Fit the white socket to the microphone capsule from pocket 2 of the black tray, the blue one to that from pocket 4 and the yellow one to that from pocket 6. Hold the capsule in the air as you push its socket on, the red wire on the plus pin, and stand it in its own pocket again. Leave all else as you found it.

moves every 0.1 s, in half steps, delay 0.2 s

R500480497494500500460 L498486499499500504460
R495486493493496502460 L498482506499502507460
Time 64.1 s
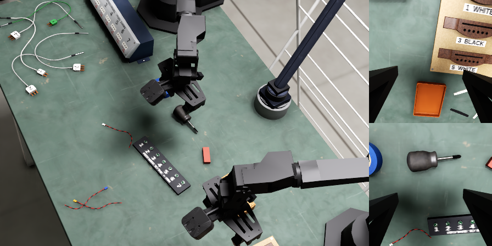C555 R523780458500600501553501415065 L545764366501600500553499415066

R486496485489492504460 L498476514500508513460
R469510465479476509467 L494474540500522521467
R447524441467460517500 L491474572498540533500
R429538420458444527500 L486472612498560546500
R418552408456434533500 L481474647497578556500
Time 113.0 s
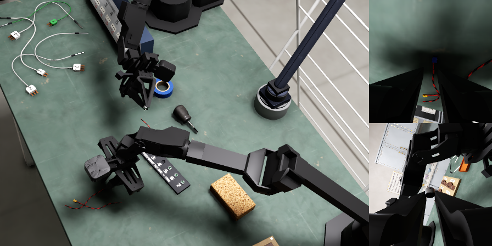C555 R503763442527507404466594497008 L476801408459591494554519418015

L494504500497502503500
L494502500
hold
hold
hold
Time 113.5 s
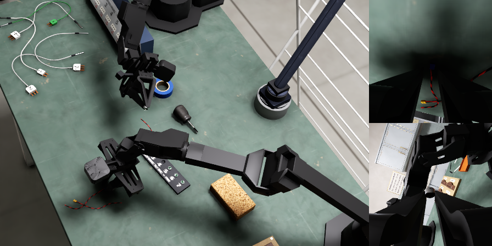C555 R503763442527507404466594497008 L476804408459591493554518418015

L497490500500502503485
hold
hold
hold
L497490503500500503500
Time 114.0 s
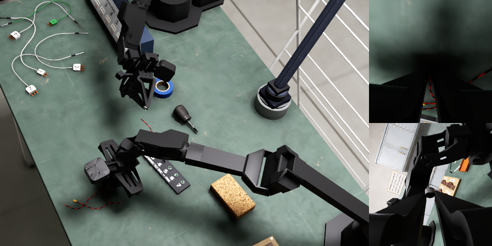C555 R503763442527507404466594497008 L476804408459591493553517417005

hold
L496466505502500507500
L491424508504500511500
L493404508505502512500
L503402505501506511500
L520406501496512510500
L545420497489522506500
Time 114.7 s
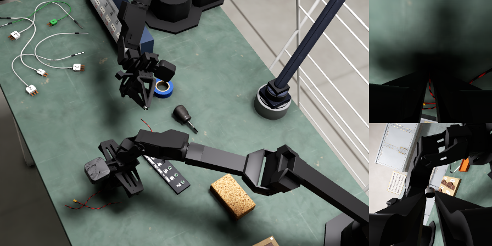C555 R503763442527507404466594497008 L476803408459591493553517417005

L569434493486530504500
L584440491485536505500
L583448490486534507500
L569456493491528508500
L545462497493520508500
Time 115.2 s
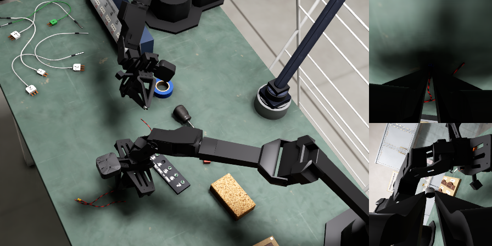C555 R503763442527507404466594497008 L490801406462592491537507407005

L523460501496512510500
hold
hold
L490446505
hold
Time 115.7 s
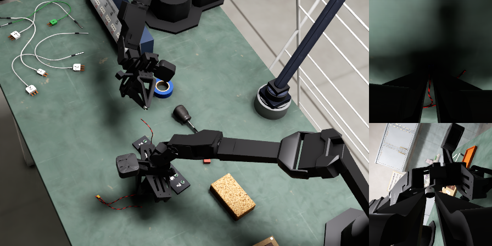C555 R503763442527507404466594497008 L497804405462592491529502404005

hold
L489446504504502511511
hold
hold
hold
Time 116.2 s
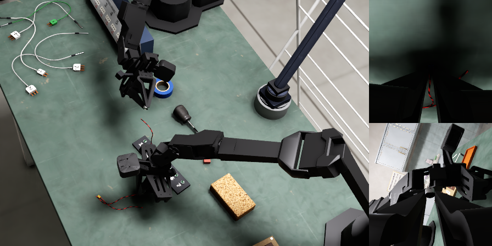C555 R503763442527507404466594497008 L497804405462592491528502404015

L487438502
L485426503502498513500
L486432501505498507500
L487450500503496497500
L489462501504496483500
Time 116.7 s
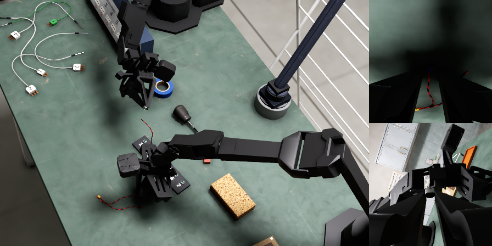C555 R503763442527507404466594497008 L498803405463592491529502404016

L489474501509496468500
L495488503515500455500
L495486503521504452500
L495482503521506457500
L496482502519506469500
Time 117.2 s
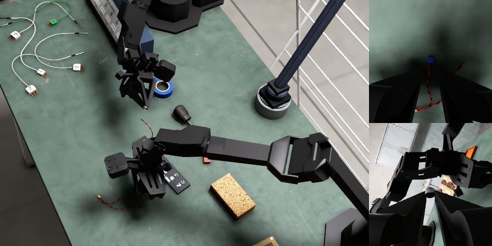C555 R503763442527507404466594497008 L497801406487599498529502404016

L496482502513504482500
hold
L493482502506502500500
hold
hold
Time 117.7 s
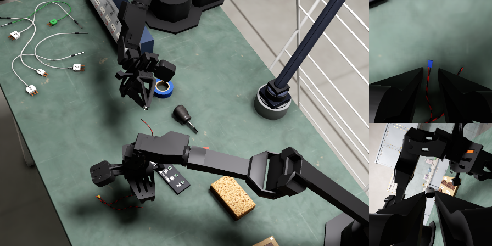C555 R503763442527507404466594497008 L498800406500600505527505404016

L493486502502502504500
L493490505500504503500
L493500508500508503500
L493508508500512500500
L493508508
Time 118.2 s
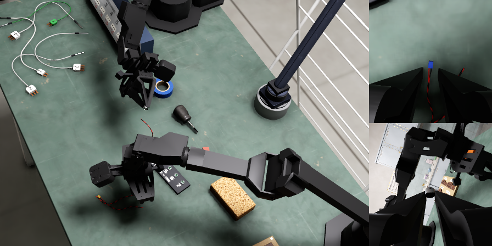C555 R503763442527507404466594497008 L498802406501600505525505403016

L495504506502510501500
L493494505500506503500
hold
hold
L495488503502502504485
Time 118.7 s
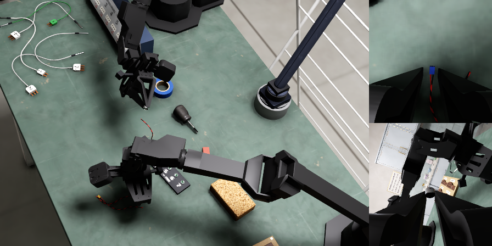C555 R503763442527507404466594497008 L497805406503600505520504402015

hold
hold
L497488497
hold
hold
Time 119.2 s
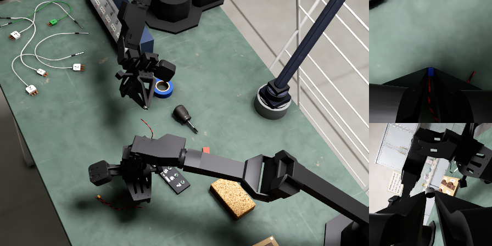C555 R503763442527507404466594497008 L497805407502600506520505402005

L490456499501500508500
L486426501502500513500
L490418499
L500418497
L518420494504500511500
L538424490502498510500
L554424486
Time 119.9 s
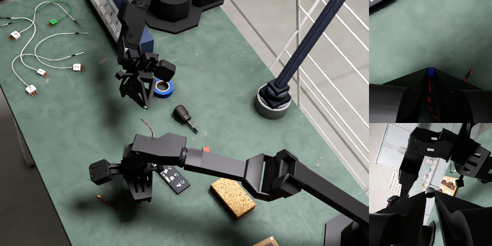C555 R503763442527507404466594497008 L500802407503600505520505402005

L561418484502498513500
L557402486
L545388488
L528376492
L514374496504500514500
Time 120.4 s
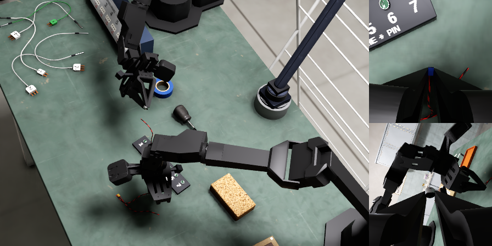C555 R503763442527507404466594497008 L511795404502600505520505402005

L507388498
L501408498
L497426500
hold
hold
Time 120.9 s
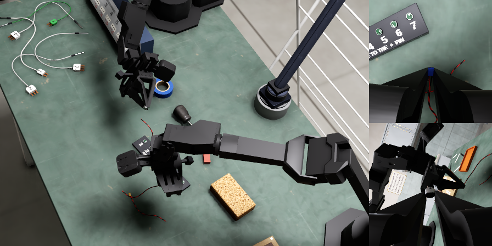C555 R503763442527507404466594497008 L513785404502600506520505402005

hold
hold
hold
hold
hold
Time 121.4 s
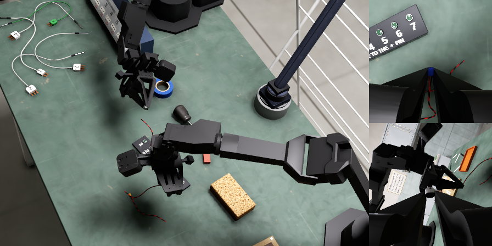C555 R503763442527507404466594497008 L514785404502600505520505402005

hold
hold
R499480486496500502500 L492444503501496514500
R498486475 L491442508500492518500
R495488456 L484430515499476528500
R495492448 L476416524500460543500
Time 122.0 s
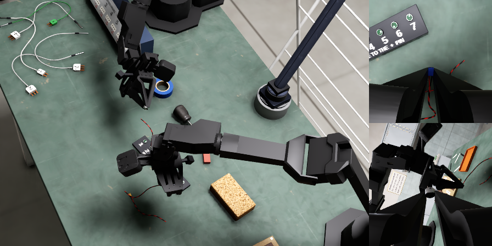C555 R503762441527507404466594497008 L513785403501600505521505402005

R495488456 L466398534506438558500
R496488470 L456380542512424571500
L453368549524418579500
L451364550536418581500
L453366552548426579500
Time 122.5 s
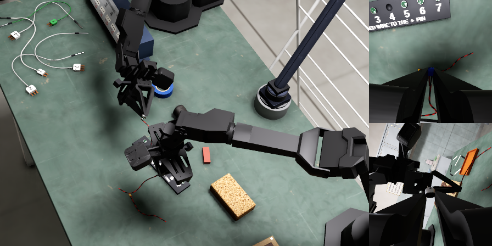C555 R502763434527507404466594497008 L508776408474596501553515417005

L456372551557434575500
L461384551556450564500
L471398552549464553500
L485414548535480539500
L500428543522490527500
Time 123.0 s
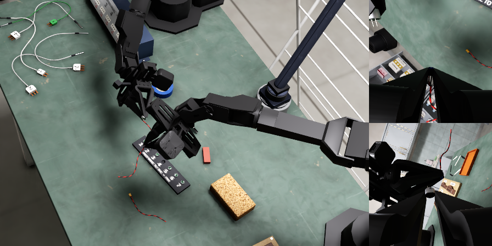C555 R502763434527507404466594497008 L497760419432573504568565466005

L508436533513496519500
L510442525
hold
hold
L506446502
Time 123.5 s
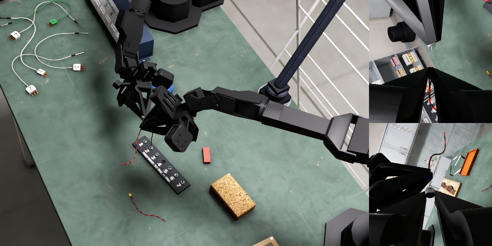C555 R502763434527507404466594497008 L497758425426567505564572475005

hold
R501484496 L504450501503502508500
R500478497 L500464506499502504500
R500472500494500500500 L496478510494500500500
R500470500493500502500 L493480515493500499500
L491488516491500498500
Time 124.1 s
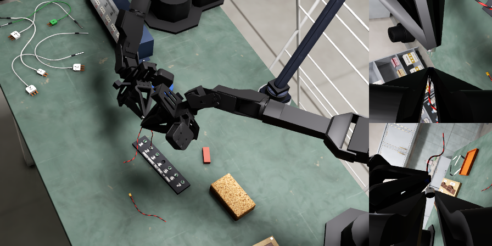C555 R502763434527507404466594497008 L497757426427568504565572474005

L494488513493500499500
hold
hold
hold
R500470500492500506500 L497470503500502506500
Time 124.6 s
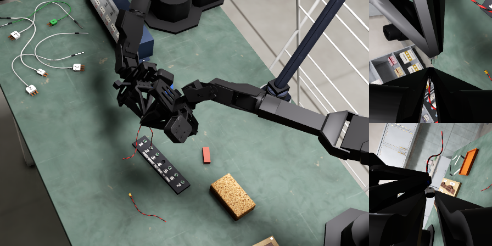C555 R502763434527507404465594497008 L497758427429570501567569471005

R500470500491500511500 L499464502
R500470500491500511500 L500462503502504507500
L502464507506502505500
R498468499 L504466511
L504466514509502505500
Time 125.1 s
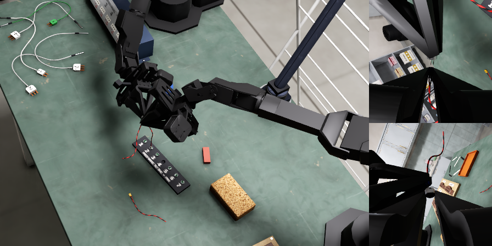C555 R502763434527507404461592496008 L497758428429571502567568470005

R498466499 L507468519509502505500
R497464497493502499500 L509468523510502504500
R495462496494502495500 L511470528512502505500
R494460498494504489500 L512470535513502503500
R493458496496504483500 L516472543517500502500
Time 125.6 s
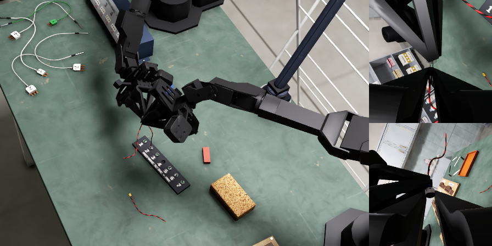C555 R502763434527507404462592496008 L497759428430571503568568472005

R491458495494504482500 L521474550517502502500
R490458496491504498500 L521474550510510504500
R490458496485504514500 L521474550502518504500
R490458496487504512500 L519474548503516503500
R490458496489504501500 L522476548509510502500
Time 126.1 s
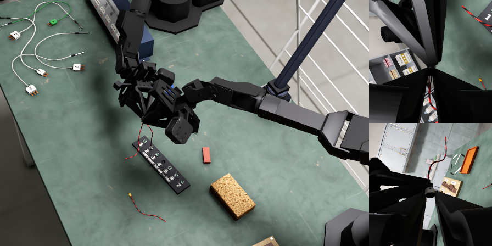C555 R502763434527507404464593497008 L498759429430572505568568474005

R490458496492504493500 L522476548513504500500
L520474544511504502500
R493464499493502496500 L512470523507502504500
R497470500494500500500 L503466503502500507500
hold
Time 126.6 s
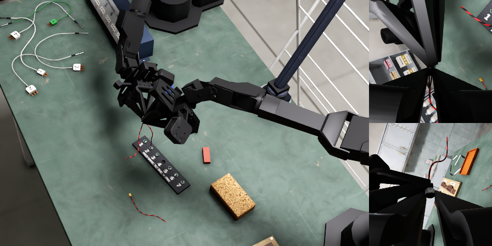C555 R502763434528507404466594497008 L498759429431572506569568476005

L503466505502502507500
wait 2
L502466507502502507510
L502466507503502505508
hold
R496470499493502499500 L502466504
L500464503
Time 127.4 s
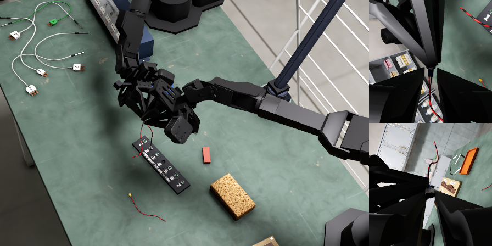C555 R502763434528507404466594497008 L498759430431572506569568476013

R497470500 L501456498503500508500
R502472501493500502500 L501446493506502511500
L501444493511504509500
L501444493515508507500
L501442493519514506500
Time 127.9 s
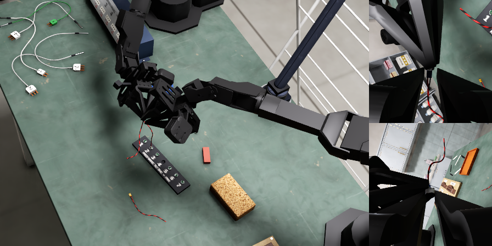C555 R502763434527507404466594497008 L498759430431572508569568476013

L500444494526522504500
L495458496533528499500
L493472496538532496500
L493472496542536494500
R502472501494500500500 L493472496546538492500
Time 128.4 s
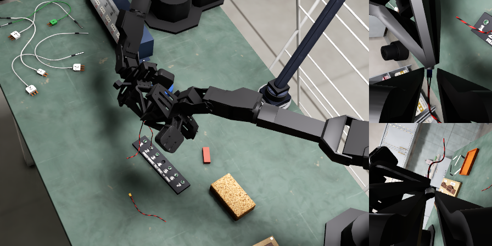C555 R502763434527507404466594497008 L497759430437572528568569474013

L491474498548540491500
L492474501548540491500
L492474501548540491500
L493472499546540492500
L493472499542536494500
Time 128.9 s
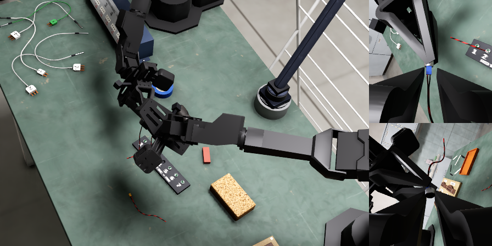C555 R502763434527507404466594497008 L497758430455564563566571475013

L496472499535532496500
L496474499528526498500
L497476500521520500500
L497476500516512500500
L497478500
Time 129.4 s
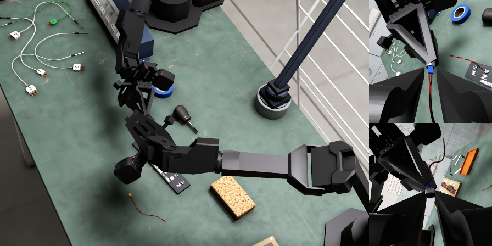C555 R502763434527507404466594497008 L497757430475549584565573477013

L497478500506504502500
hold
hold
hold
L497478500503500505487
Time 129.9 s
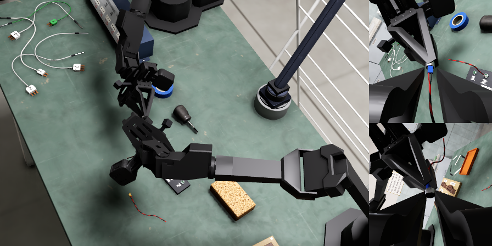C555 R502763434527507404466594497008 L497757430478547585565573477013

hold
hold
L496478499
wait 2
R497464497495502488500 L509470521504502501500
R493458496496504478500 L518462537507504498500
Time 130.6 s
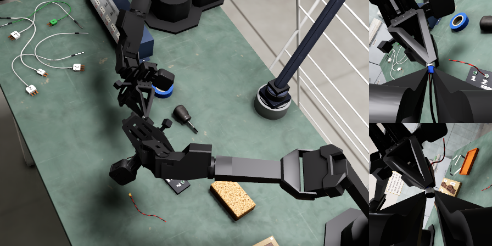C555 R502763434527507404466594497008 L497757430478547585564573477005

R491458495493504486500 L522460542505508504500
R491458495490504502500 L522460545502512513500
R491458495489504504500 L523460546502514513500
R491458495491504498500 L525460548505510507500
hold
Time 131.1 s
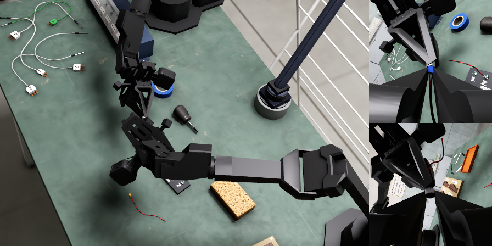C555 R502763434527507404470595498008 L497757430478547585565573477005

L522460545
R495466496494502498500 L515460526503504505500
R500472500494500500500 L505460507502502507500
hold
R498470499 L506460508
hold
L505458510
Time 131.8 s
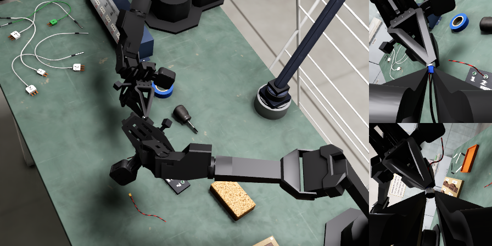C555 R502763434528507404472596499008 L497757430478547585566572477005

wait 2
R493464496494502489500 L513458527506502502500
R491458495494504482500 L522460542508504497500
R490458494491504495500 L523460546506510505500
R490458494487504512500 L525460551503516515500
R490458494487504512500 L525460551503516515500
R490458494490504499500 L525460551505510507500
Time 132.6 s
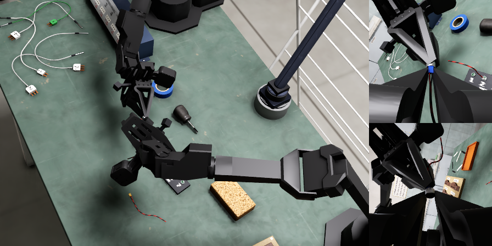C555 R502763434528507404473596499008 L497757430478547585565572477005

hold
R491460495 L523460546
R494466498493502496500 L513460527503504505500
R500470500496500499500 L505460507502500507500
R500472500 L503460505
R498470499494500500500 L505460510
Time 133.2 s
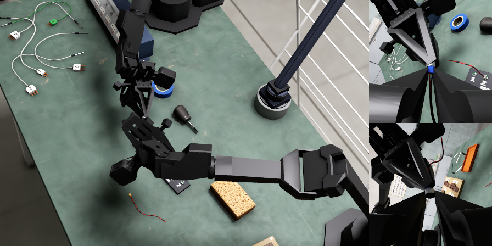C555 R502762434528507404474597499008 L497757430478547585566572478005

hold
hold
R494464498494504489500 L513458527506502500500
R490458496494504482500 L522458545508504494500
R488458495490504499500 L524460552506510505500
R488458495486504519500 L525460553503520521500
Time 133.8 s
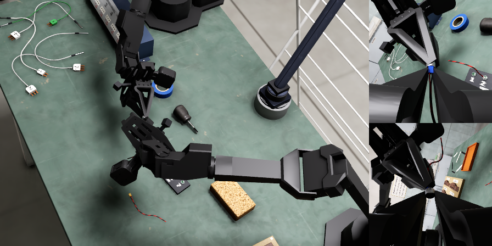C555 R502762434528506404479598500008 L497757430478547585569569480005

R488460495487504518500 L525460553503518521500
R488460495490504502500 L525462553503512508500
R488458495492504491500 L525462553506508500500
R490460496 L523462549
R494466498494502495500 L513460527505504504500
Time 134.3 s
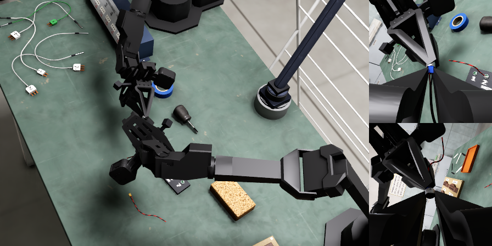C555 R502762434528506404474597499008 L497757430478547585566572478005

R500472500496500499500 L502460507502502507500
L503460505
R497472500494500500500 L503460508
R497472500
hold
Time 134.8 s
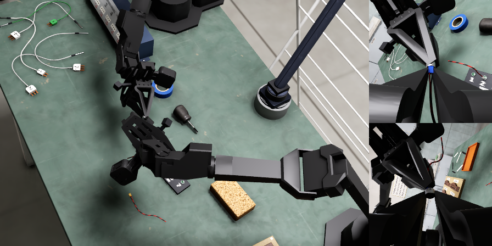C555 R502762434528506404475597499008 L497757430478548585567571477005

hold
R497472500494502500511
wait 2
L502462507503500508500
R499468504493500502500 L503458500502500510500
R501462514492500503500 L506448490501500511500
R499462528 L524448476493502515500
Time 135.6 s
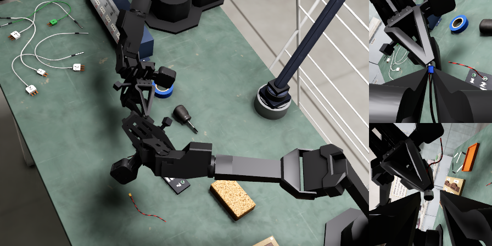C555 R502762434527506404475597499019 L497756430478547586566571477005

R496460547 L551452459482504518500
R477464551490500502500 L587456451465514528500
R448476545493500499500 L621466451448526539500
R418480527 L634486457434540552500
R398476507 L630506469424554561500
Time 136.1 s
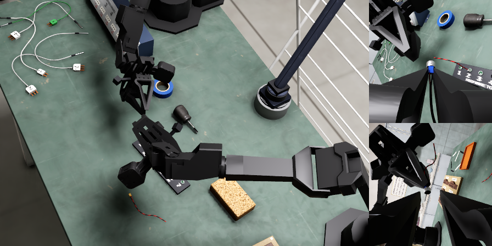C555 R498764441528507404476597500019 L509758423480562576556571457005

R402478492 L602534485420570563500
R424482487496500502500 L565566501419584560500
R454484489 L520584520419592557500
R475484492 L476588537423598558500
L444598552429596552500
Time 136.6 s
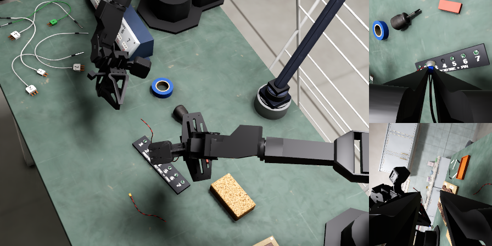C555 R484762441527506404476597499019 L524772421483588544496543410005

L423598558441584544500
L430590551457564534500
L449578535472542523500
L470556519485524514500
L481532510
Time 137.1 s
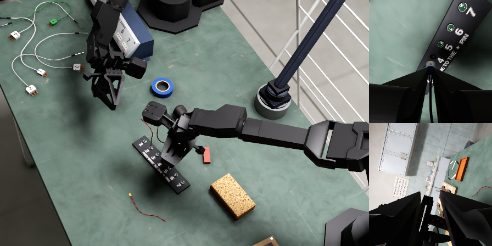C555 R483763441528506404475597499019 L515791429478595521448507415005

L486512507
hold
hold
hold
hold
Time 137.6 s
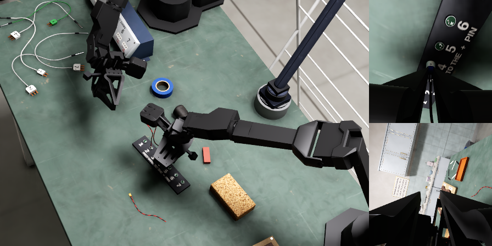C555 R483763441528506404475597499019 L513797430478596519444504417005

R498478499 L489488506499506504500
R500474500493500502500 L488490508498510506500
R500472500 L491494508
L493498508499506504500
L493498508
L492498506500502503500
